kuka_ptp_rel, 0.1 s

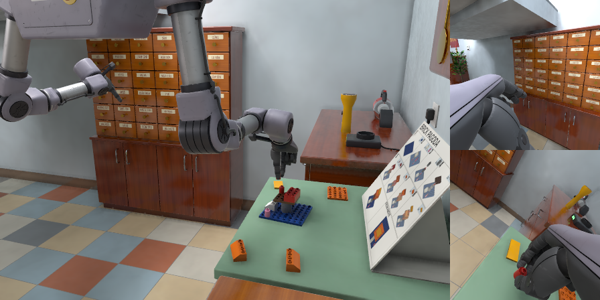R joints -6 8 96 15 -52 -10, 453 -300 81, 3 1 -100, 99 16 3, 8, tips 15 34 124, 21 59 126, 5 55 125, -12 43 56, -28 40 51. L joints -9 24 110 -22 -48 92, 512 437 294, 66 -9 -75, -46 -83 -30, 96, tips 15 12 123, 26 -105 124, 5 -106 125, -16 -106 122, -40 -102 103. Torso joints 650. Base. Camera -622 -661 496, 85 44 -29, 46 -89 -1

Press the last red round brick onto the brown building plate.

R: PTP_REL {A1 -3.62, A2 2.10, A3 3.73, A4 1.18, A5 0.34, A6 1.56}
R: GRIP(0.0)
L: PTP_REL {A1 0.08, A2 -0.03, A3 -0.04, A4 0.01, A5 0.00, A6 -0.04}
